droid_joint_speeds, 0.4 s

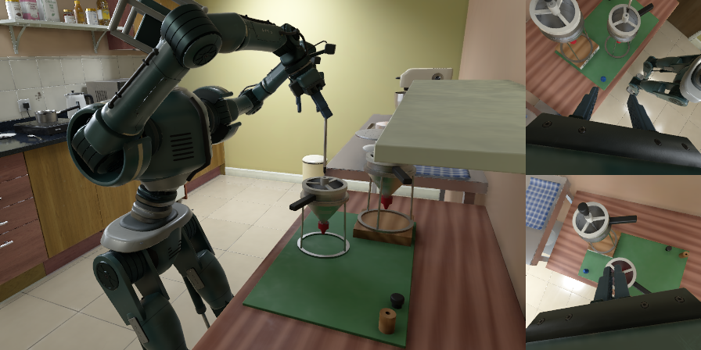R joints 133 -1 -98 84 108 -68 56, 432 150 391, 45 27 -85, 51 -86 0, 6. L joints 104 98 -66 108 124 -107 -40, 304 415 363, 21 -43 -88, -90 -44 0, 52. Torso joints 406. Base. Camera 669 -773 533, -40 86 -31, 91 41 -3

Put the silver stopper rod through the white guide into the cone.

[-0.05, 0.01, -0.05, 0.09, -0.08, 0.07, 0.08, 0.97, 0.00, 0.00, 0.00, 0.00, 0.00, 0.00, 0.00, 0.52, 0.000, 0.000, 0.000, 0.000]
